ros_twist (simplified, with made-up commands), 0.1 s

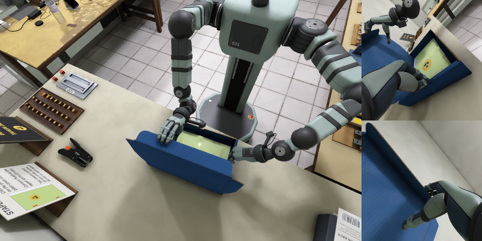R 674 -59 1047, 97 9 -20, 20 3 98, 81, tips 13 -11 103, 17 85 105, 3 90 105, -11 90 102. L 548 152 861, 9 -20 -98, -35 91 -22, 0, tips 11 -38 103, 18 -39 105, 4 -38 104, -10 -39 102. Base. Camera 832 114 1606, -39 -28 -87, -48 87 -6

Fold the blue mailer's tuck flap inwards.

right_twist: {linear: {x: -0.016, y: 0.000, z: -0.027}, angular: {x: 0.00, y: 0.07, z: 0.00}}
right_gripper: {position: 0.071}
right_thumb: {thumb_x: 0.000, thumb_y: 0.000, thumb_z: 0.000}
right_index: {index_x: 0.000, index_y: 0.000, index_z: 0.000}
right_middle: {middle_x: 0.000, middle_y: 0.000, middle_z: 0.000}
right_ring: {ring_x: 0.000, ring_y: 0.000, ring_z: 0.000}
left_twist: {linear: {x: 0.000, y: 0.000, z: 0.000}, angular: {x: 0.00, y: 0.00, z: 0.00}}
left_gripper: {position: 0.000}
left_thumb: {thumb_x: 0.000, thumb_y: 0.000, thumb_z: 0.000}
left_index: {index_x: 0.000, index_y: 0.000, index_z: 0.000}
left_middle: {middle_x: 0.000, middle_y: 0.000, middle_z: 0.000}
left_ring: {ring_x: 0.000, ring_y: 0.000, ring_z: 0.000}
cmd_vel: {linear: {x: 0.000, y: 0.000}, angular: {z: 0.00}}
